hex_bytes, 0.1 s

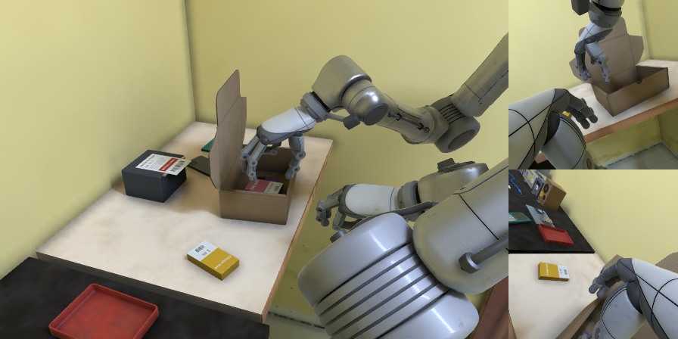R 31 411 701, -16 99 4, -97 -15 -19, 65, tips 12 11 134, 25 91 135, 7 93 135, -10 43 71. L 174 463 596, -14 91 38, 92 26 -28, 69, tips 12 -8 134, 26 -93 135, 6 -93 135, -11 -44 71. Base. Camera 544, -1 50 87, 100 1 0

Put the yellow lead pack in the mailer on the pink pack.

88392D83E82F8366AC5EB8037ED8007FD80D80D8007E47F980080080080080080080080080056B800800800800800800800800800800800800800800800
